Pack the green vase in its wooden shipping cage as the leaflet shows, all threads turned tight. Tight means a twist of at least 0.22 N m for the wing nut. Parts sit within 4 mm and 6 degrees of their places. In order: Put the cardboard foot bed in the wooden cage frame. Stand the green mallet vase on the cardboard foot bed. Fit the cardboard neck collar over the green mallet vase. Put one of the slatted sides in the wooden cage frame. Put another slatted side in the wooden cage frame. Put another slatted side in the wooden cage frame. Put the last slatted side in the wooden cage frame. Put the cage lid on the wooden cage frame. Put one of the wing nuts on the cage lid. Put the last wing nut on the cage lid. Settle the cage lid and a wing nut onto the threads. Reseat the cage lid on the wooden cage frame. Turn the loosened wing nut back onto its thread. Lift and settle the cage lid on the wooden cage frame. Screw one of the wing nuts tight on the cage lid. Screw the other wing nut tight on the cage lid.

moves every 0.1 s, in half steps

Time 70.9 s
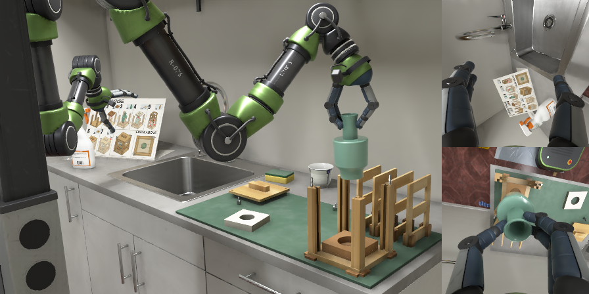C514 R573555524500600500416500554022t500481643i512521646m488520645e497556512 L408567690550554567446580475126t500575645i512426647m488426647e381567584

hold
hold
hold
hold
hold
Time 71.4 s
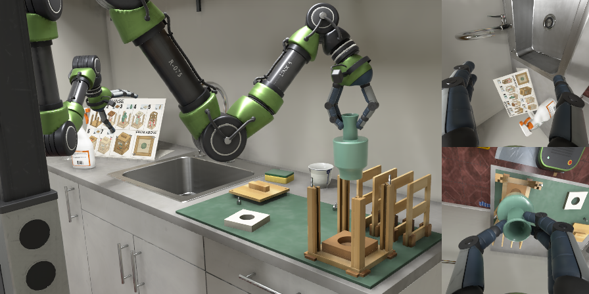C514 R573555524500600500416500554023t500481644i512521646m488519645e497556511 L408567690550554567446580475126t500575645i512426647m488426647e381567584

R496498499
R496498501
hold
hold
hold
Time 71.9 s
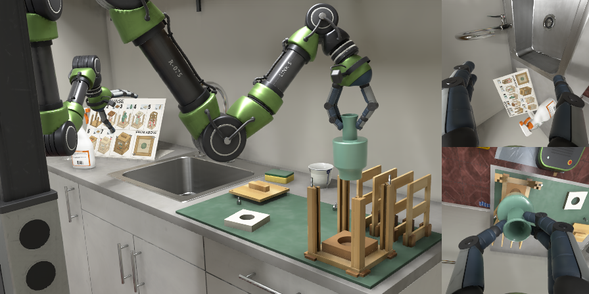C514 R573555524500600500416500554023t500481644i512521646m488519645e497556511 L408567690550554567446580475126t500575645i512426647m488426647e381567584

R498510498
R498526498
R498556498502500502500
R498578500
R498602500
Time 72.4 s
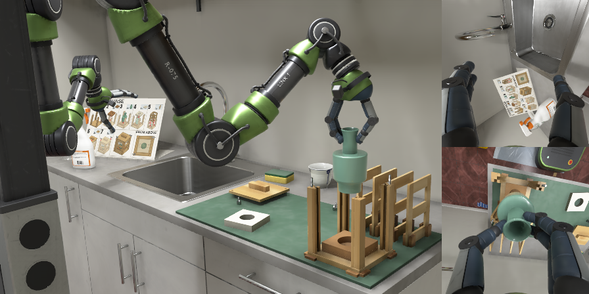C514 R573565524499600501416499554023t500480644i512521646m488519645e493558510 L408567690550554567446580475126t500575645i512426647m488426647e381567584

R498616498
R498620498
R497614497
R496598499
R496582499
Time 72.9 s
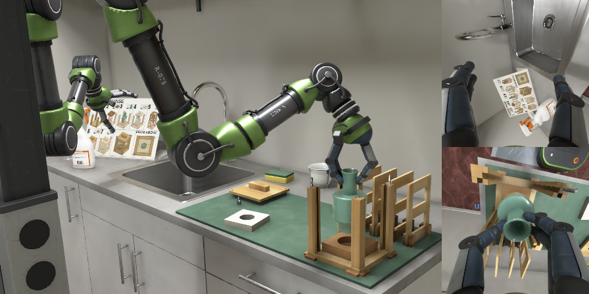C514 R573590524499600501416499555023t500480644i512520646m488519645e483562506 L408567690550554567446580475126t500575645i512426647m488426647e381567584

R498560500
R496544499
R498528500
R498520500
R498514498
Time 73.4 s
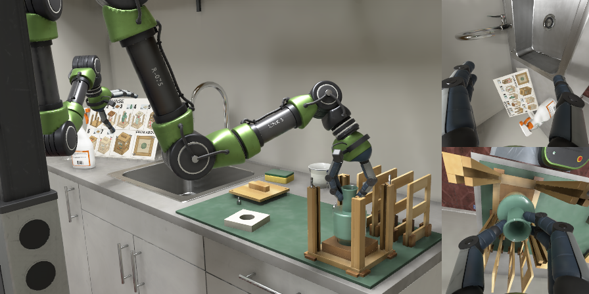C514 R573599524499600501416499554023t500480644i512520646m488519645e480563505 L408567690550554567446580475126t500575645i512426647m488426647e381567584

hold
R497502497
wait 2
R498498500t500518493i500484494m500484493
Rt500506498i500494498m500494498
R498496500t500499500i500501500m500501500
Rt500498500i500502500m500502500
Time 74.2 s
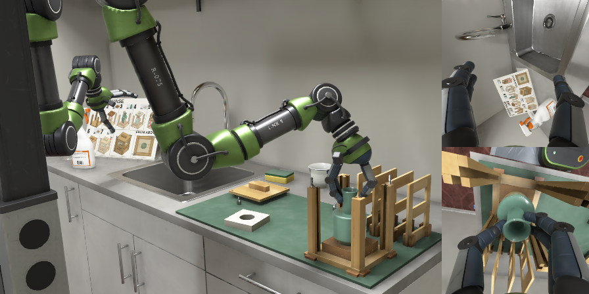C514 R573600524499600501416499554026t500478645i512522646m488521645e479563505 L408567690550554567446580475126t500575645i512426647m488426647e381567584

Rt500497500i500503500m500503500
Rt500497500i500504500m500504500
Rt500486500i500513500m500514500
Rt500487501m500513501
R498492498
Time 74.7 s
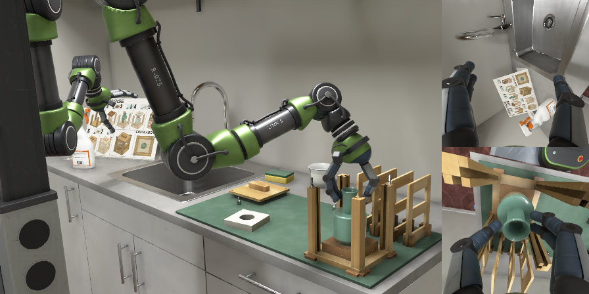C514 R573599524499600501416499554051t500466645i512533646m488533646e479563505 L408567690550554567446580475126t500575645i512426647m488426647e381567584

R498478498i500504501
R498454500
R495428503
R485416513t500492500i500508500m500509500
R469418528500502500500t500483500i500516500m500517500
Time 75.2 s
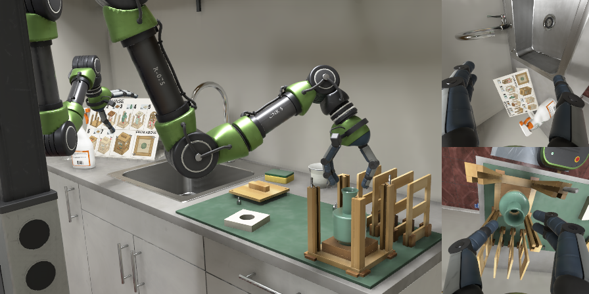C514 R572588525500600501416499555062t500460646i512539647m488539647e481563506 L408567690550554567446580475126t500575645i512426647m488426647e381567584

R446442549t500476500i500523500m500524500
R424470571t500476500i500524500m500523500
R408498586500504500500m500516499
R400516594
R398530594500504502500i500503499m500503500
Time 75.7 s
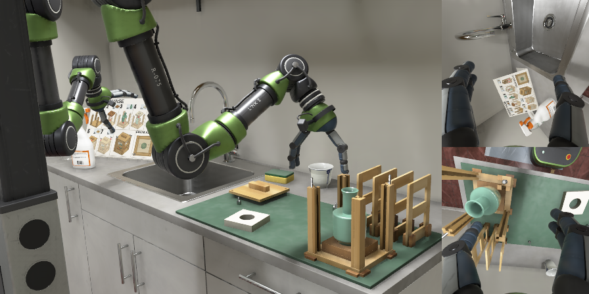C514 R555584542500600501418500557115t500433646i512566647m488565646e475564509 L408567690550554567446580475126t500575645i512426647m488426647e381567584

R400540594500504502500
R403550591
R406558589500504500500
R408564586
R411570584502504500500
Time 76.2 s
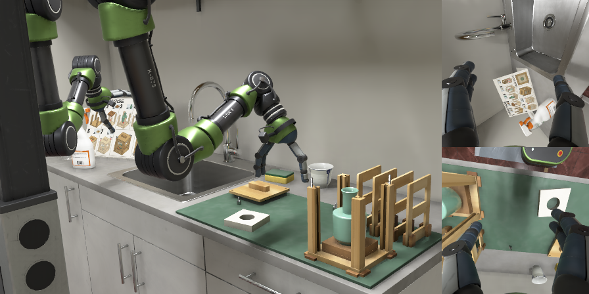C514 R535595561501600500419501559116t500433646i512566646m488566647e467565510 L408567690550554567446580475126t500575645i512426647m488426647e381567584

R414576581
R416580579502504500500
R419580576
R427576569500502500500
R440564556
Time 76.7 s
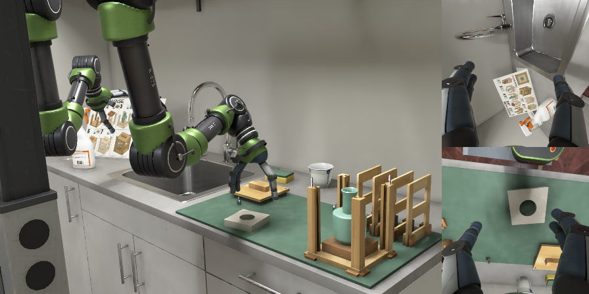C514 R518613578501600499420501560116t500433646i512566646m488566647e463565513 L408567690550554567446580475126t500575645i512426647m488426647e381567584

R456546541502502502500
R472528524
hold
R496504501500500500500
hold
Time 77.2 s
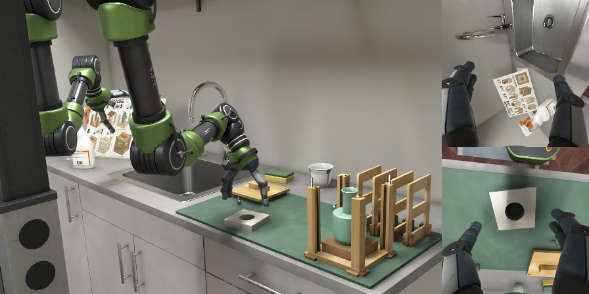C514 R513618583500600500421500561116t500433646i512566646m488566647e463565515 L408567691550554567446580475126t500575645i512426647m488426647e381567584

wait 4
R501500496
hold
hold
hold
R500512498
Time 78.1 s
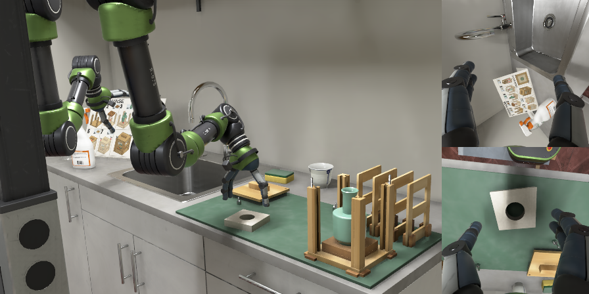C514 R513618583500600500421500561116t500433646i512566646m488566647e463565515 L408567690550554567446580475126t500575645i512426647m488426647e381567584

R500526498
R500548498
R501560496
R499562496502498500500
R499554496t500504500i500495500m500496500
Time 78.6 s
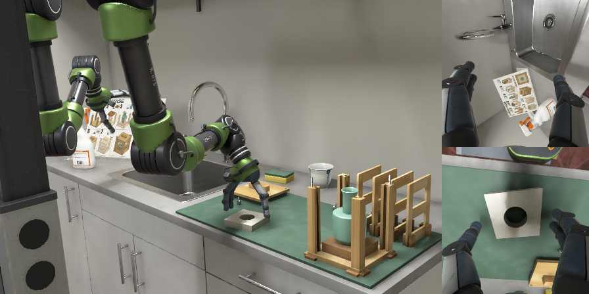C514 R514627583500600499421500561116t500433646i512566646m488566647e463565516 L408567691550554567446580475126t500575645i512426647m488426647e381567584

R498536498t500511500i500488500m500488500
R498522498t500511500i500488500
Rt500511500i500489500m500489500
Rt500504500i500495500m500496500
Rt500500499i500499500m500499500
Rt500512501i500490501m500491501
Rt500525499i500481500m500481500
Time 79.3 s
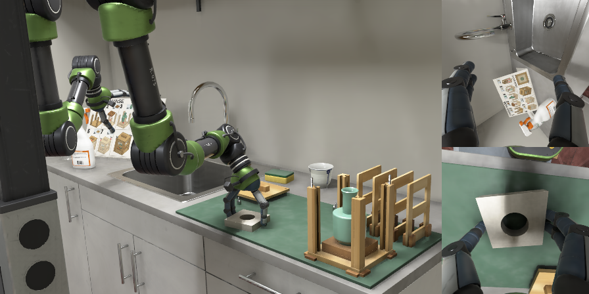C514 R513633583500600500420500560093t500444645i512554646m488554647e463565516 L408567691550554567446580475126t500575645i512426647m488426647e381567584

Rt500534497i500474499m500474499
Rt500532497
Rt500529497i500474498
Rt500523498i500479499m500479499
Rt500517500i500484500m500484500
R500494498t500512500i500488500m500488500
R503486495t500509501i500490500m500491500
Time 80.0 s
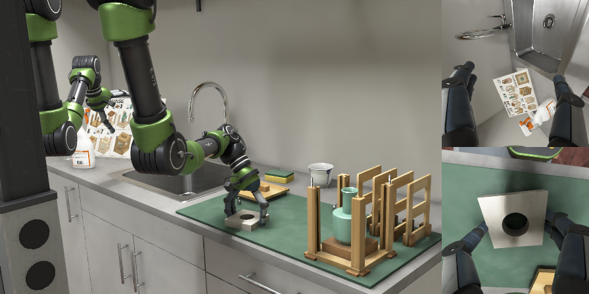C514 R514633583500600500420500560087t500448645i512552646m488552647e463565516 L408567691550554567446580475126t500575645i512426647m488426647e381567584

R511466488t500507501i500492500m500493500
R519446478500502500500t500507501i500493500
R535420463t500510500i500492500
R549400450500504500500t500514500i500490500m500490500
R559386440t500515500i500488500m500489500
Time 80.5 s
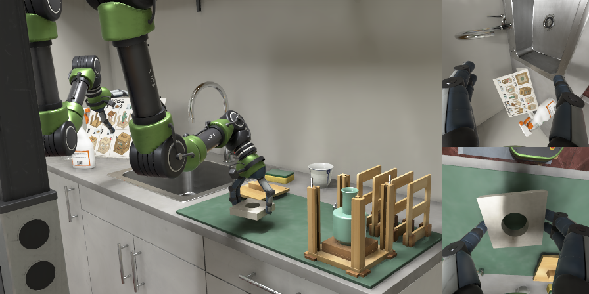C514 R519620578500600500421500561089t500446645i512552646m488552647e463565512 L408567691550554567446580475126t500575645i512426647m488426647e381567584

R565382433498504500500
R570382428498504500500t500512500i500489500m500490500
R572384426t500511501i500490501m500491501
R575388423500504500500t500509501i500492501m500492501
R580396418498504500500
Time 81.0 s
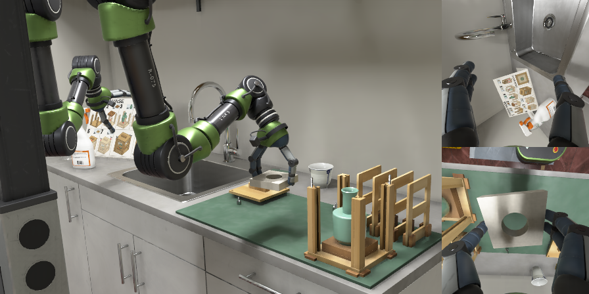C514 R534595563500600501423499563089t500446645i512552647m488552647e467565511 L408567690550554567446580475126t500575645i512426647m488426647e381567584

R586406413498506500500t500511501i500491500m500492500
R591416408t500516500i500487500m500488500
R596432403500506500500t500519500i500485500m500486500
R601448398
R604468395498506498500t500517500
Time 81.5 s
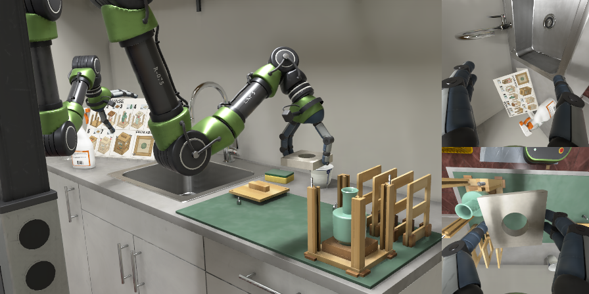C514 R553578544499600501425499566088t500447645i512552647m488552647e478563512 L408567690550554567446580475126t500575645i512426647m488426647e381567584

R602486396498506498500t500516500i500487500m500487500
R589510408t500515500m500488500
R573524424498504498500t500514500i500488500m500489500
R547534449t500513500
R525532471i500489500
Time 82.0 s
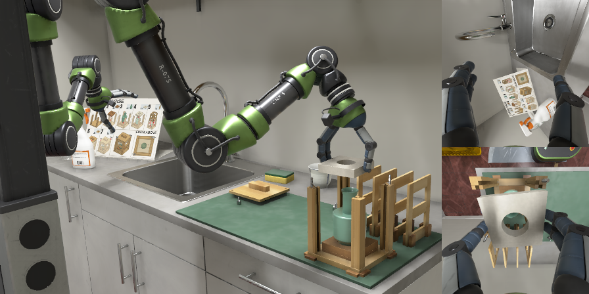C514 R572580525500600500427500569088t500447645i512552647m488552647e486561509 L408567690550554567446580475126t500575645i512426647m488426647e381567584

R509522490m500490500
R501512496
hold
R498500500
hold
hold
